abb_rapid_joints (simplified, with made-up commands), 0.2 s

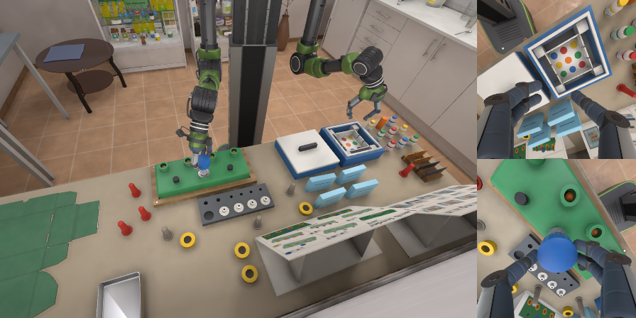R joints 3 5 106 -13 -73 -160, 552 -270 159, 0 0 -100, -92 40 0, 50, tips 0 -33 145, 12 33 146, -12 34 147. L joints 20 -6 129 -29 -93 -141, 397 390 217, 0 0 -100, 37 93 0, 44, tips 0 31 145, 12 -30 147, -12 -30 147. Torso joints 773. Base. Camera 1077 -208 814, -62 9 -78, 9 99 4
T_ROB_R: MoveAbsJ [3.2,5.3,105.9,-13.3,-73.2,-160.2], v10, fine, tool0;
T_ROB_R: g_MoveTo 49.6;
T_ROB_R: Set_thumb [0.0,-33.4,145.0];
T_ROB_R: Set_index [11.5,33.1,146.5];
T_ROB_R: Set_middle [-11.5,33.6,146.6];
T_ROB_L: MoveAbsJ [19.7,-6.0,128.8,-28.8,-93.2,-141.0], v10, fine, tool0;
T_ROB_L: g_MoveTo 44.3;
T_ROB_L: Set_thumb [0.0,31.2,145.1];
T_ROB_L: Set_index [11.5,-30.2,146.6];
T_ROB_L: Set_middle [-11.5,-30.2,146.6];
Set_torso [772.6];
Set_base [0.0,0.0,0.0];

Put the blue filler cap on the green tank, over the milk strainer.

T_ROB_R: MoveAbsJ [3.1,5.0,105.4,-13.4,-72.4,-159.9], v30, fine, tool0;
T_ROB_R: g_MoveTo 34.9;
T_ROB_R: Set_thumb [0.0,-18.5,141.9];
T_ROB_R: Set_index [11.5,20.5,144.4];
T_ROB_R: Set_middle [-11.5,20.0,144.7];
T_ROB_L: g_MoveTo 44.5;
T_ROB_L: Set_thumb [0.0,31.5,145.2];
T_ROB_L: Set_index [11.5,-30.5,146.6];
T_ROB_L: Set_middle [-11.5,-30.5,146.6];
Set_base [-0.1,0.1,0.0];
